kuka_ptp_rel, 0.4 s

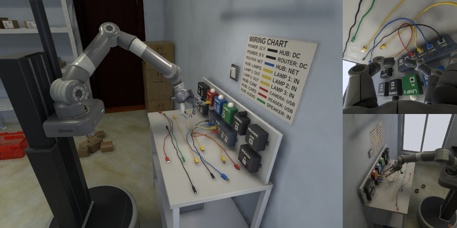R joints -65 51 -61 106 38 35 -78, 673 127 160, 42 -21 -88, 57 81 8, 23, tips 0 -24 158, 30 125 157, 0 22 161, -30 123 159. Torso joints 780. Camera 507 -860 671, 4 89 -45, 100 -4 -1

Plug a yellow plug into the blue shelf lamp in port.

PTP_REL {A1 2.37, A2 9.25, A3 -3.96, A4 -5.08, A5 -2.06, A6 8.97, A7 13.14}
GRIP(22.8)
